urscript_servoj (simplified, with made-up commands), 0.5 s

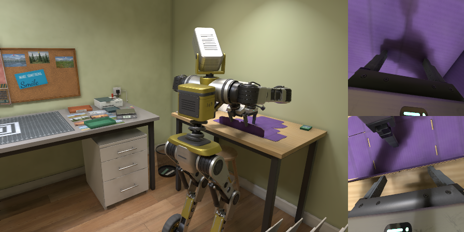R joints 83 14 -99 115 56 -91 110, 387 -5 63, 41 -6 -91, -13 -99 0, 110. L joints 77 -2 -88 46 79 -82 -49, 543 -6 15, 0 0 -100, -99 13 0, 95. Torso joints 356. Base. Camera -928 -712 531, 67 68 -29, 71 -70 1
right: servoj([1.4535, 0.2505, -1.7364, 2.0053, 0.9806, -1.5925, 1.9263])
right: rq_move(0)
left: servoj([1.3457, -0.0288, -1.5440, 0.8049, 1.3853, -1.4385, -0.8587])
left: rq_move(34)
set_torso([0.356])
set_base([0.000, 0.000, 0.0000])

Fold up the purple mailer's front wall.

right: servoj([1.4289, 0.2696, -1.7716, 1.8244, 0.9427, -1.4589, 1.7874])
left: servoj([1.3306, -0.0270, -1.5539, 0.8057, 1.3709, -1.4111, -0.8547])
set_base([0.000, 0.000, -0.0003])
